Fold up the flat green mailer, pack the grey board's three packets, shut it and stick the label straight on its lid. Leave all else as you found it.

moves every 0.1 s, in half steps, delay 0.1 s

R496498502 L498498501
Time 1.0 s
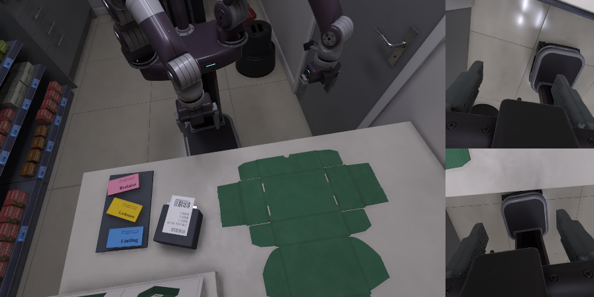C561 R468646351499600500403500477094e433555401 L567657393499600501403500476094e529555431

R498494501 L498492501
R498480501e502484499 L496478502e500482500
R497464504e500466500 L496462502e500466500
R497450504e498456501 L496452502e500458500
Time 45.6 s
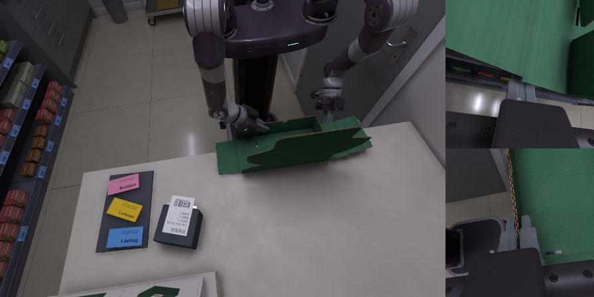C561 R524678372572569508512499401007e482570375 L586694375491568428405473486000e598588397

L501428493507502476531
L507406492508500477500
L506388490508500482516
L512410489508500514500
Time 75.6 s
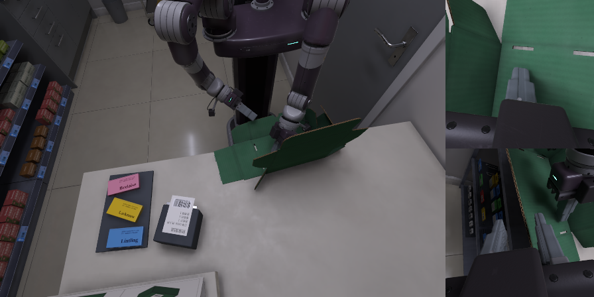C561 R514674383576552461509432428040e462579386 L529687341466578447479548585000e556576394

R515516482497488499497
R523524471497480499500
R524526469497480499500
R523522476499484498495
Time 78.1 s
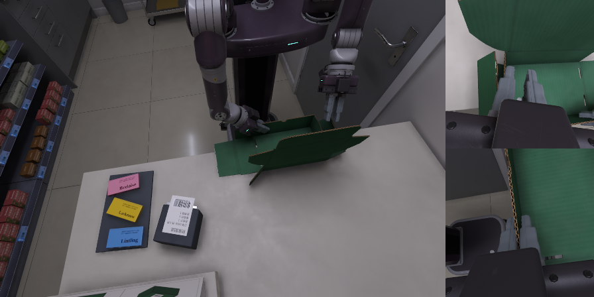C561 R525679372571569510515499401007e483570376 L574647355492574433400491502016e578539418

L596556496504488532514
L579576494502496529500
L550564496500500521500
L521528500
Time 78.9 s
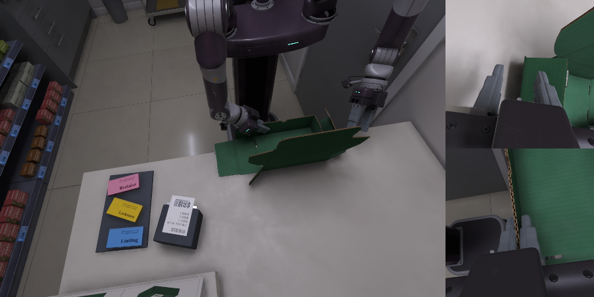C561 R525679371571570510514499401007e483570376 L596662354479573435408462488043e602552407

hold
R499500503
hold
hold
L499498503
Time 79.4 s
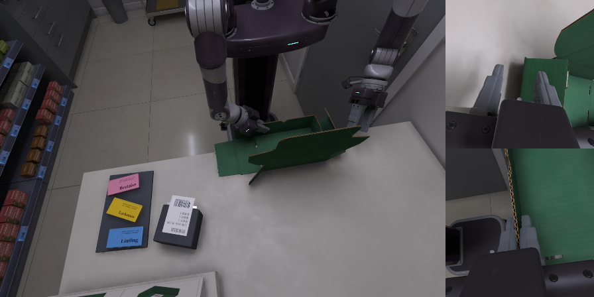C561 R525679372571569510514499401007e483570376 L596662354479573435408463488043e601552407

hold
L496500502500498500510
L485504501501498502500
L473508501500496504517
L465506499499498507500
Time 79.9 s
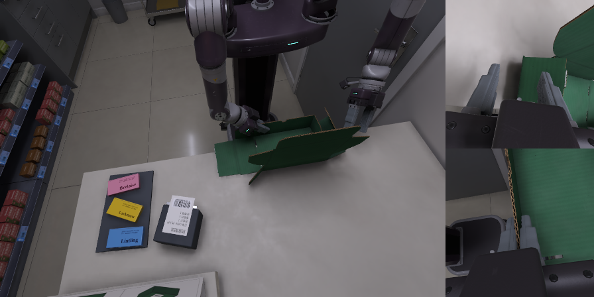C561 R525679372571569510514499401007e483570376 L595663354479573435408462487053e600553407

L461500496498500508507
L461498496497500506500
L461500496498500505500
L460504497500500504500
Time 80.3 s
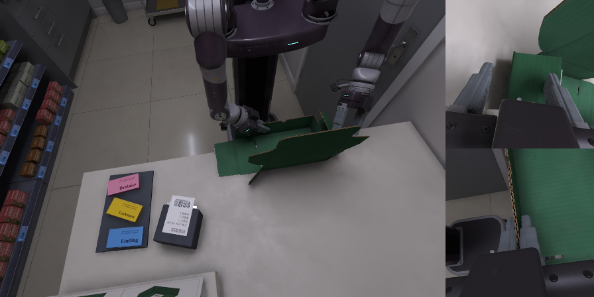C561 R525679372571569510514499401007e483570376 L587664353476571434411458486071e596554405

L459506495500500504491
L459508495499502507500
L460506494501504511486
L460504494504504511500
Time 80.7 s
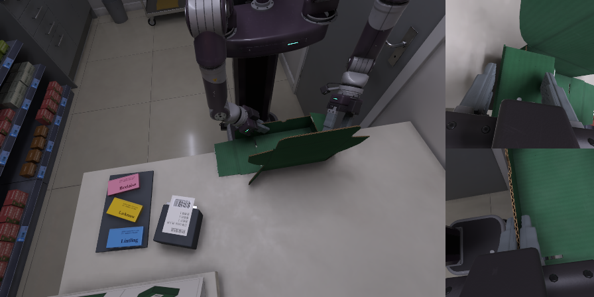C561 R525679372571569510514499401007e483570376 L577666351472570434413453486049e591556402

L463502495507504508500
L475508500508504498500
L485516501507504487506
L489526501508502473500
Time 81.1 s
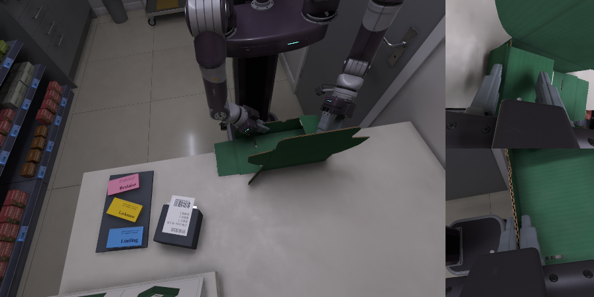C561 R525679372571570509514499401007e483570376 L571665350469572438414451487047e587556401

L490538499513500461504
L492550498515500457500
L495560498516500459500
L500570500517500464500
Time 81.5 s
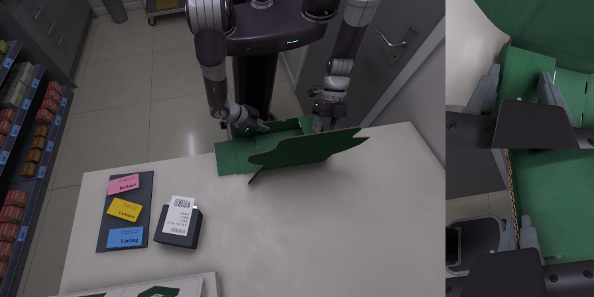C561 R525679372571570508514497401007e484570376 L569667349493581442403482485053e576554402

R502502492500500500500 L502502492499500507500
hold
hold
hold
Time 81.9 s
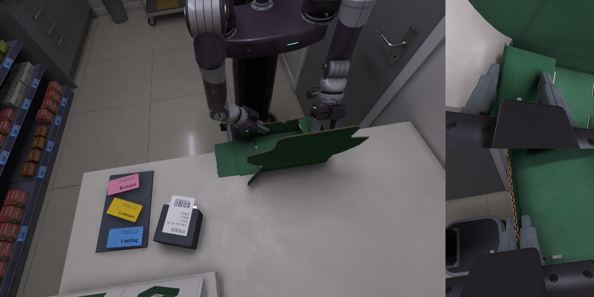C561 R525679371572569508513497401007e483571376 L569667348496582443402485485054e573554404

R500500504501500502500
R500500504
hold
L502504504501502502500
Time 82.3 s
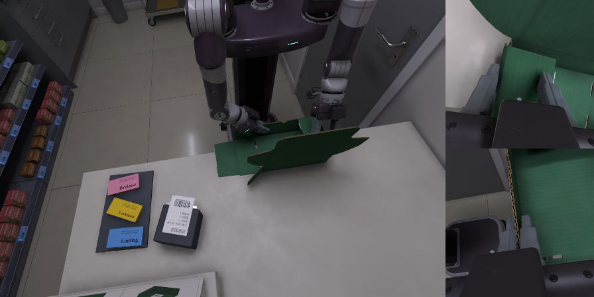C561 R525679371572569507513497401007e483571376 L569667348495582443403483485054e574554404

L501500502501504502500
L504500503499504503512
L508502502
L510508501499500510500
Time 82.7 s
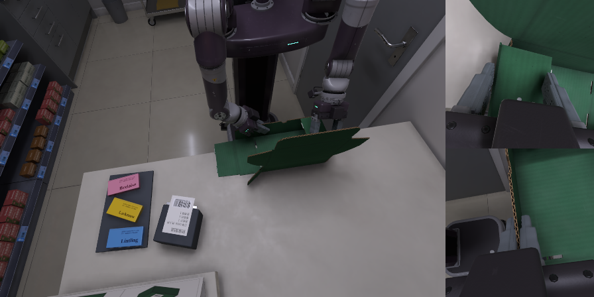C561 R525679371572569507513497401007e483570376 L569667348493582443402483487066e575554404

L506516499496500527500
L500522500497502531488
L490526503500502521500
L483534502505500504497
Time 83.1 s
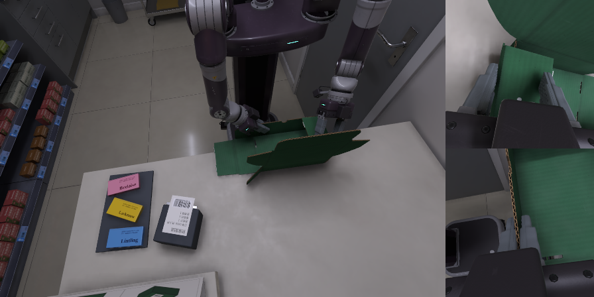C561 R525679371571570506512497401007e483570377 L571666348482578440406469488058e580555402

L485542501508502489500
L489548501510502481500
L496522500508500477500
L498512508506500481500
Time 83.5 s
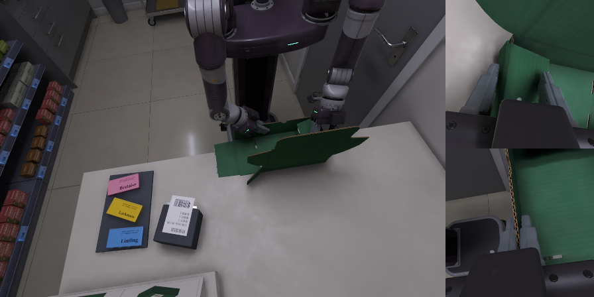C561 R525679370572569508514498401007e483571376 L569673347490582444403479487055e576559400

L498504508
L500500504501500497500
hold
hold
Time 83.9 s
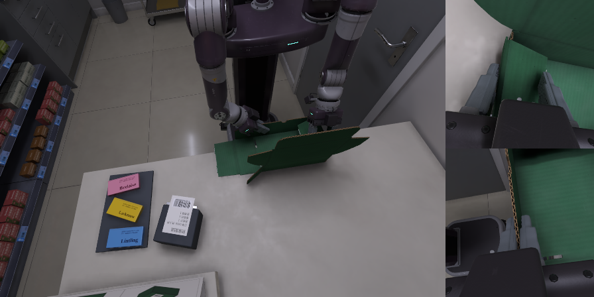C561 R525679371571570508513497401007e483570376 L568675348495584446402486487055e573560400

L504510498504500486497
L506522499508500473490
L507530501507500480500
L508534502502500492483
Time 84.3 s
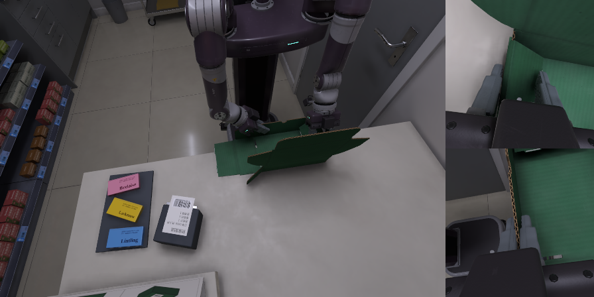C561 R525679371571570508513497401007e483570376 L569678348505586449401498487045e569561399

L514524504499500498500
L515522507500500500490
L518518508502500499490
L521514509504498498490
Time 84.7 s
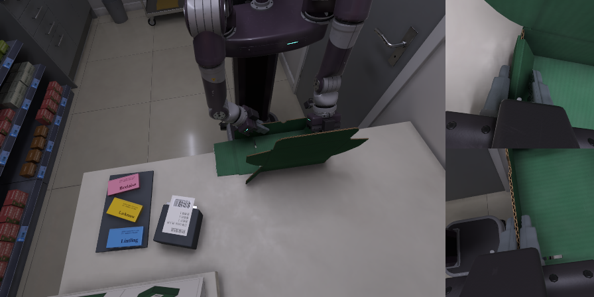C561 R525679371572569507512497401007e483570376 L571680347505585448401498488027e570564397

L518510508504498498490
L513506507503498496490
L507504505502500495490
L506504503502500495490
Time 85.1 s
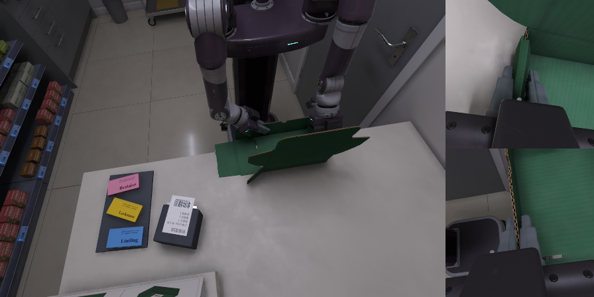C561 R525679371572569508513497401007e483571376 L573681348505586449401498487019e572564397

L506504503500500496490
L505504504500500496491
L504504503502500495491
L504502503502500495491
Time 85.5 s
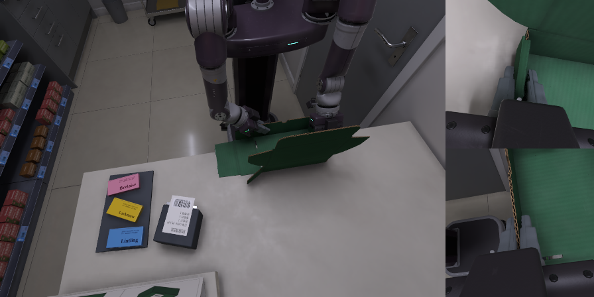C561 R525679371572569508513497401007e483571376 L573681348505586449401498488016e572564397

hold
hold
L502502504501500497500
L501502502500500500493
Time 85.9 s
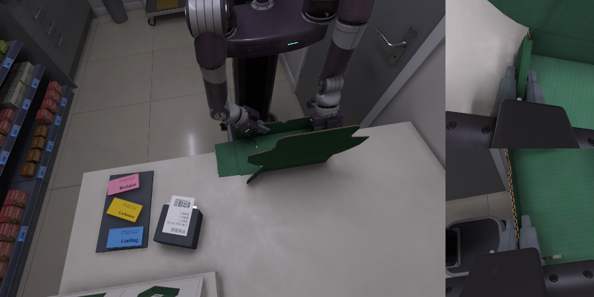C561 R525679371572569508513497401007e483570376 L574681348506586449401500487014e571564397

L501502502500500500493
L501502502500500500494
L501502502500500500510
L501504502500500500505
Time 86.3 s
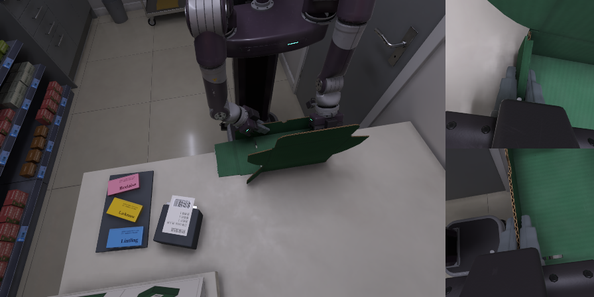C561 R525679371571570508513497401007e483570376 L574681348506586449401500487012e571564397

L501506502500500500477
hold
L499500503
hold
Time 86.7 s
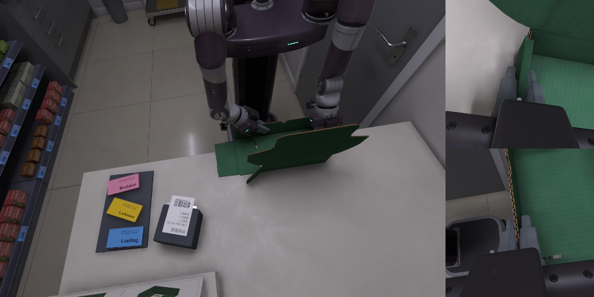C561 R525679371571570508513497401007e483570376 L573681348506586449401499487012e571565397

L499498503
hold
L499496503500500500500
hold
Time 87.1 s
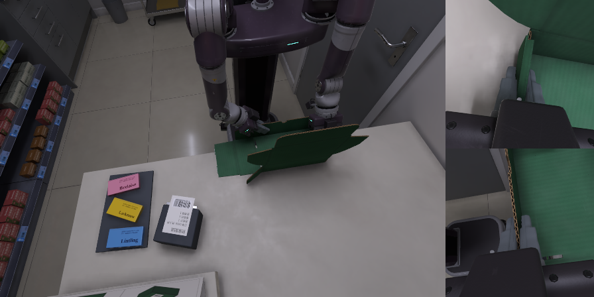C561 R525679371572569508513497401007e483570376 L573681348507586449401500487012e571565397

hold
L501498502500500500510
L501504502
L501510502
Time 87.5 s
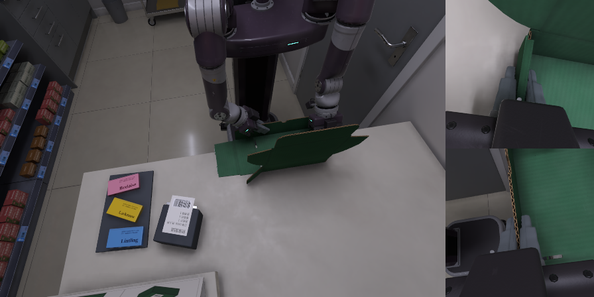C561 R525679371572569508513497401007e483570376 L573681348507586449401500486023e571565397

L501514502
L501514502
L501512502500500500490
L501514502
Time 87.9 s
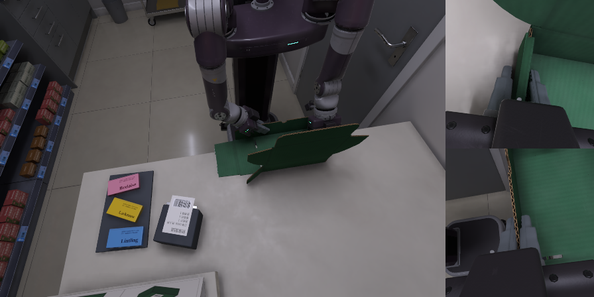C561 R525679371571570508513497401007e483570376 L573684348507586450401500487022e571567396

L501518502
L501522502
L501524502
L501524502
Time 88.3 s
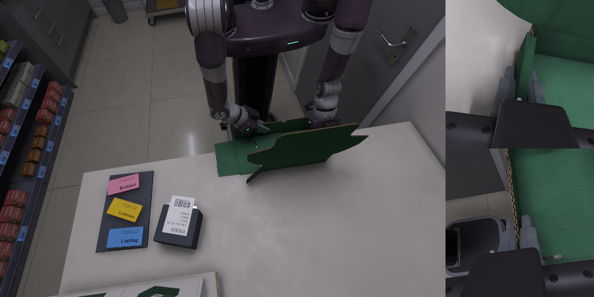C561 R525679371571570507513497401007e483571376 L573684348507586450401500486015e571567396

L501524502
L501524502
hold
L501524502496502500500
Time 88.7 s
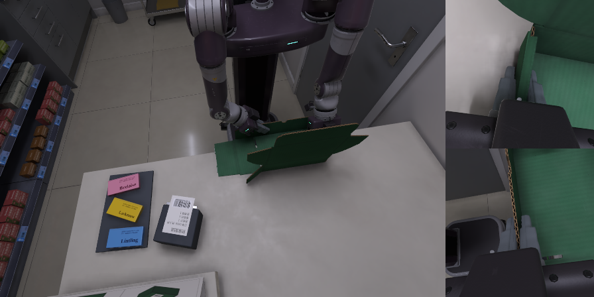C561 R525679371571570507513497401007e483571376 L573685348507587451401500486015e571568395

hold
hold
hold
hold
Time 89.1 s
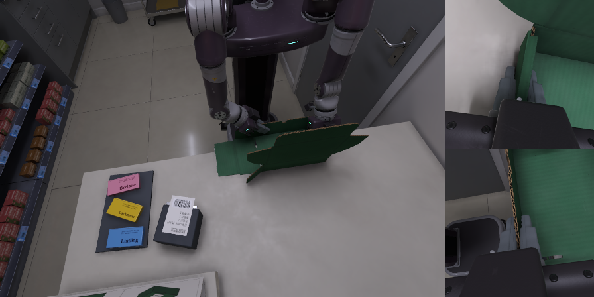C561 R525679371571570507513497401007e483571376 L573685348507587451401500486015e571568395

L500522500496502500503
hold
hold
L504522500
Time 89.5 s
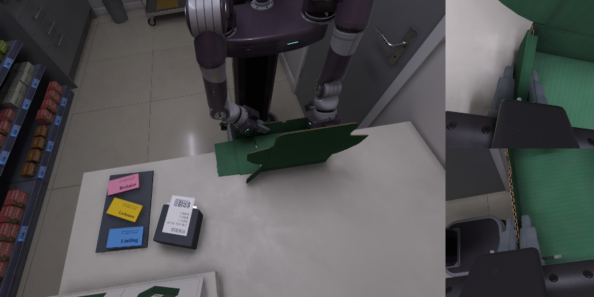C561 R525679371572570507513497401007e483571376 L573685349506587452401499486018e571568395

hold
L504524500
hold
L504524498
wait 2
L506510499488500495500
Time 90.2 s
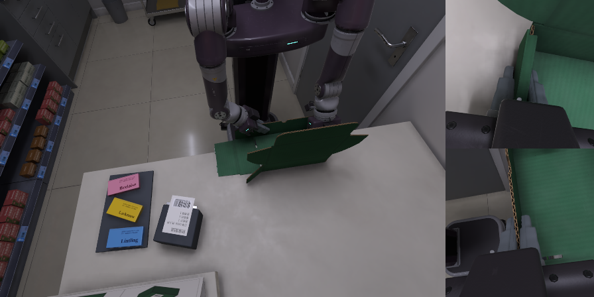C561 R525679371571570507513497401007e484571376 L573686349506588452401499487018e571568395

L508498498483500493482
L506496499
L504498500
L504498498
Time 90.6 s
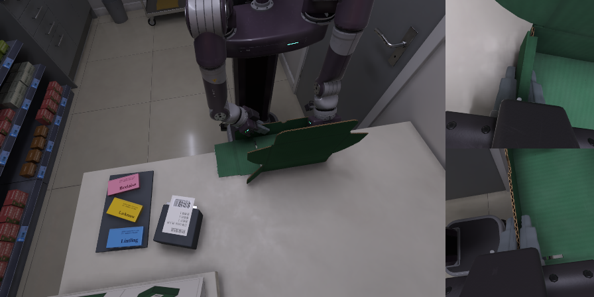C561 R525679371571570508514497401007e483570376 L574685349507586449401500486013e571567396

hold
hold
L502500499495500498509
L502504499
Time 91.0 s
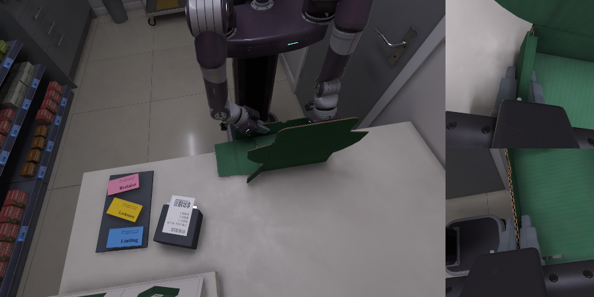C561 R525679371571570508514497401007e484570377 L574684349507585448401500486013e571567396

L502512499
L504516498
L503520501
L504522503
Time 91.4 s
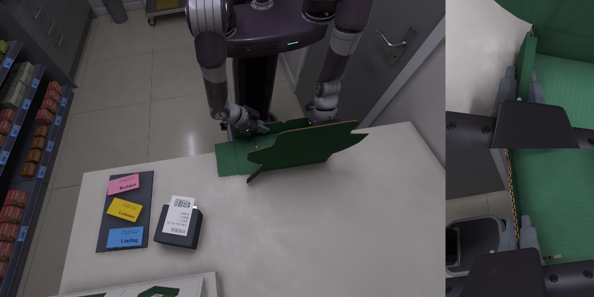C561 R525679371571570508513497401007e484570376 L574685348507585449401500487014e571568396

L504522503
L504524503
L504526503
hold
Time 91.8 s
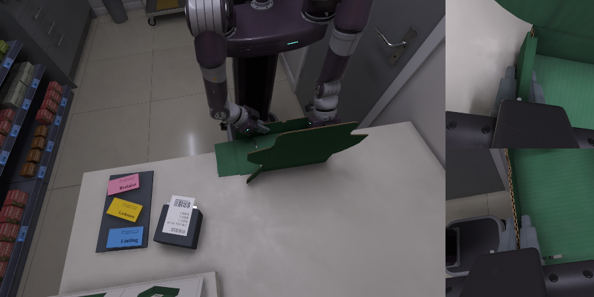C561 R525679371571570507513497401007e484570376 L574685348507585448401500486014e571568395

hold
hold
hold
hold
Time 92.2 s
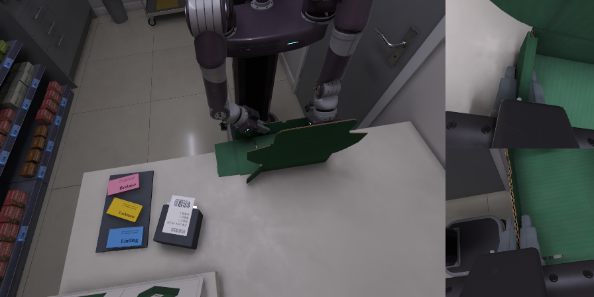C561 R525679371571570508513497401007e484571376 L574685348507585449401500486014e571568395

hold
hold
L504526503
hold
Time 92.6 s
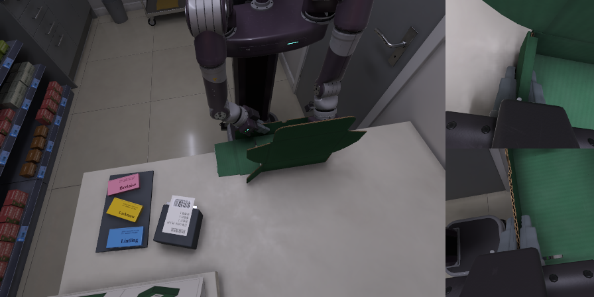C561 R525679371571570508513497401007e484571376 L574685348507585449401500486014e571568395

hold
hold
R500498500501498502517 L504522503492500498490
R500492500501498502519 L504518503
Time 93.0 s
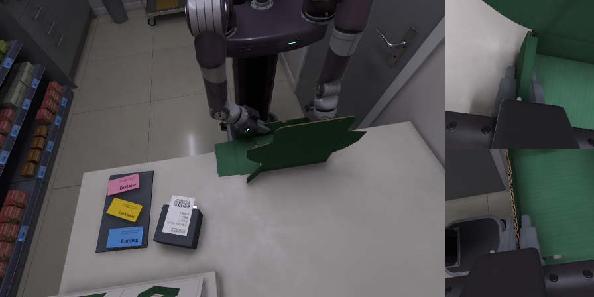C561 R525679371571570508513497401007e484571376 L574685348507586449401500487014e571568395

R496452497
R491414496503504501495
R481428503515524507500
R472460511531544515491
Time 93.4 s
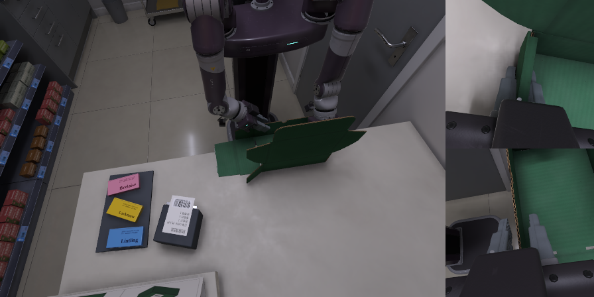C561 R524669370571570507512498401024e483561380 L574685348507586449401501487013e571568395

R467484515539556517500
R462494518543562520494
R461498521544564522500
R460502522542564523500
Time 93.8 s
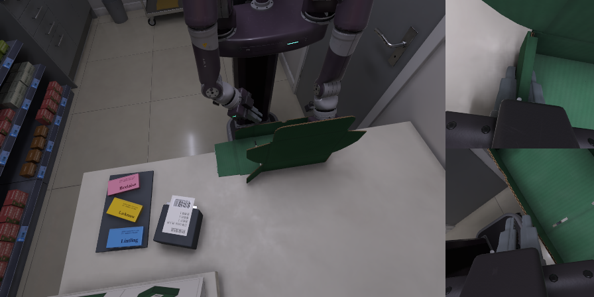C561 R517664373564577501477520405009e480551386 L574685348507586449401500487013e571568395

R459512520541566521500
R459524520538568520491
R455544518536570519500
R458562514527568517500
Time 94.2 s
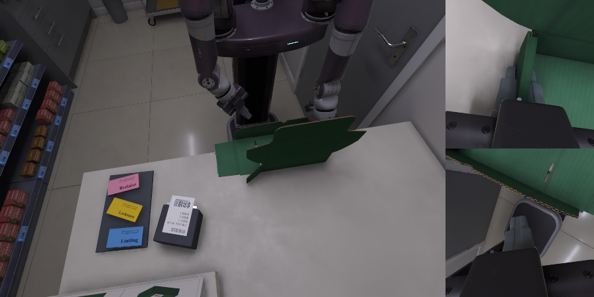C561 R507667378549587497427540444000e479548388 L574685348507586449401500487013e571568395

R468578499519554515500
R481580478512534509500
R496550452507516505500
R506516431
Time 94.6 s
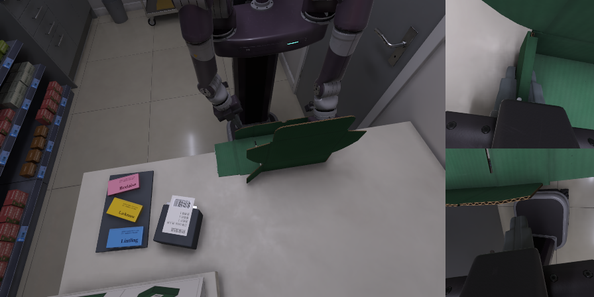C561 R499683378539592495409538484000e477560381 L574685348507586449401500487013e571568395

R511500428502500504500
R518496433504498503500
R543496440503498501500
R565498453504498500500
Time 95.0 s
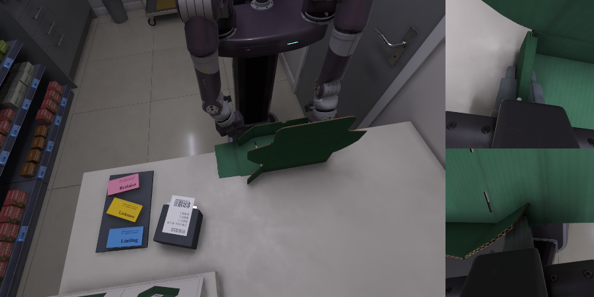C561 R501685365537593497408537487000e481563377 L574685348508586449401500485013e571568395

R572498477507498501500
R565498499510498501500
R556498519507498501500
R547500531504498500500
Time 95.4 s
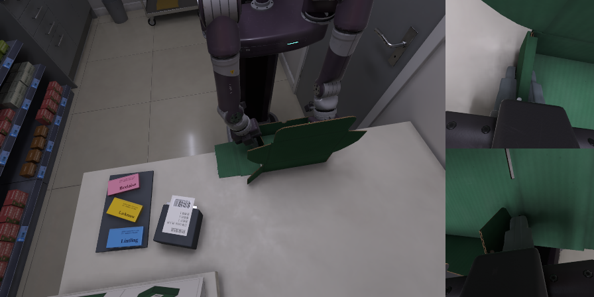C561 R514685357536593503408536486000e492565376 L574685348508586449401500485013e571568395

R532500537
R515500533
R491498491
R466498455
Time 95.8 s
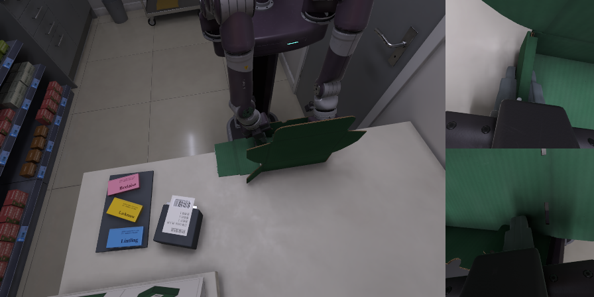C561 R522685364536593506408536486000e498564377 L574685348507586449401500487013e571568395

R447500456495502498500
R436498475487504498500
R436488487485506493500
R442482490484508488500
